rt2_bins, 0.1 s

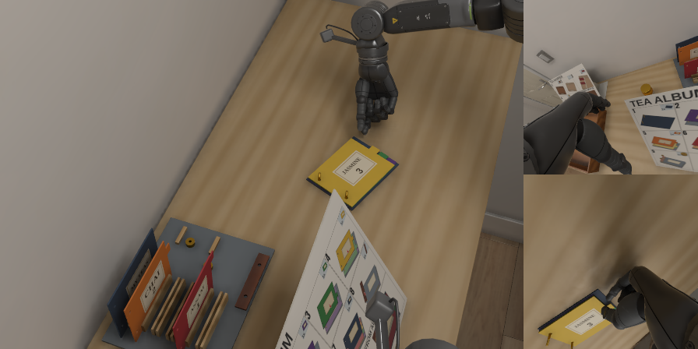R 331 -568 36, 32 81 -49, -48 -31 -82, 3, tips 15 34 124, 16 60 126, 7 43 74, -10 40 66, -21 39 60. L 587 171 318, 0 0 -100, -100 0 0, 96, tips 15 12 123, 21 -106 124, 4 -106 125, -13 -107 122, -28 -104 102. Base. Camera 649 405 1116, -6 -63 -78, -99 13 -2

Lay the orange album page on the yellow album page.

0 135 132 135 124 121 132 248 128 128 128 128 128 128 128 128 128 128 128 128 128 128 128 128 128 128 128 128 128 0 128 128 128 128 128 128 128 128 128 128 128 128 128 128 128 128 128 128
